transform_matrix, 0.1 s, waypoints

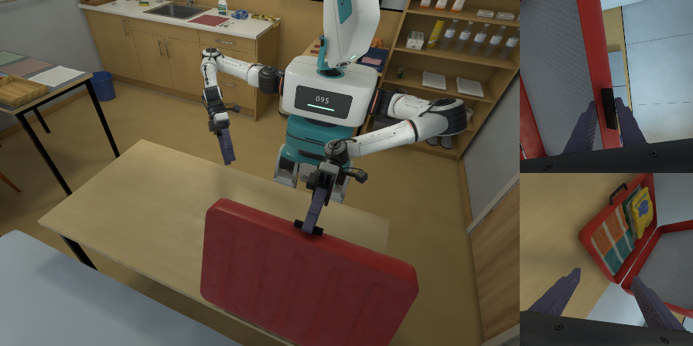R 387 -268 268, 54 51 -67, 49 46 74, 90. L 691 94 410, 98 -4 -21, 21 -1 98, 32. Base. Camera 1106 120 968, -68 -25 -69, -37 93 3
right matrix: -0.683 0.487 0.544 0.387 0.730 0.457 0.508 -0.268 -0.001 0.744 -0.668 0.268; gripper: 0.090
left matrix: 0.045 0.209 0.977 0.691 0.999 -0.005 -0.044 0.094 -0.004 0.978 -0.209 0.410; gripper: 0.032
base: 0.000 0.000 0.000

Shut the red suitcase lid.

right matrix: -0.680 0.492 0.543 0.387 0.733 0.459 0.502 -0.269 -0.002 0.740 -0.673 0.268
left matrix: 0.034 0.200 0.979 0.664 0.999 -0.012 -0.033 0.094 0.005 0.980 -0.200 0.400; gripper: 0.024
